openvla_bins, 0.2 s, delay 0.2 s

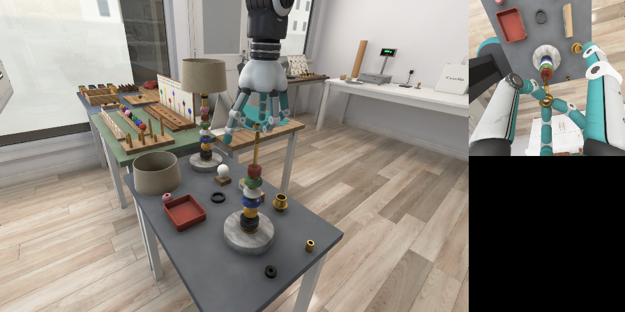R 55 -63 512, -3 88 47, 87 26 -42, 18, tips 0 -16 132, 89 -29 145, 9 13 131, -12 15 132, -89 -29 145. Base. Camera 528, 4 -88 -48

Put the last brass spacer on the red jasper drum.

127 135 131 128 128 128 5 128 128 128 128 128 128 129 129 129 128 128 128 128 128 128 128 128 128
